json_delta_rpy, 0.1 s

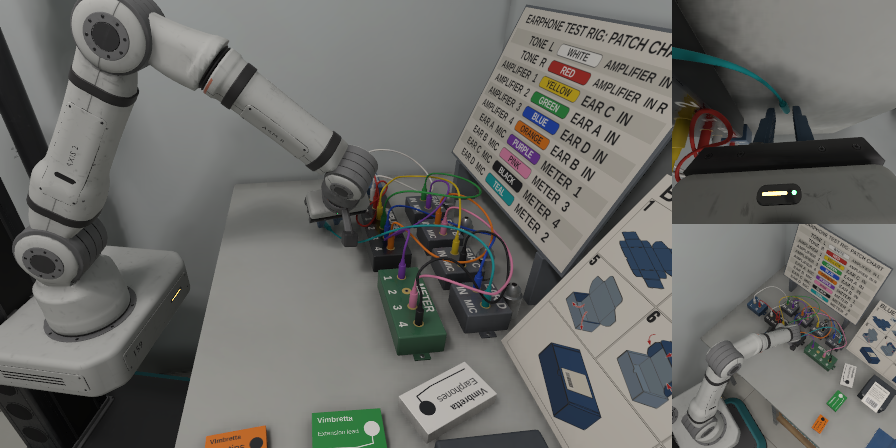R 506 201 825, -28 58 -77, -90 -44 0, 24. Camera 640 -533 1281, -14 84 -53, 99 15 -1

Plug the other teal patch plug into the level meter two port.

{"arm": {"position": {"x": -1.1, "y": 0.7, "z": -3.7}}}
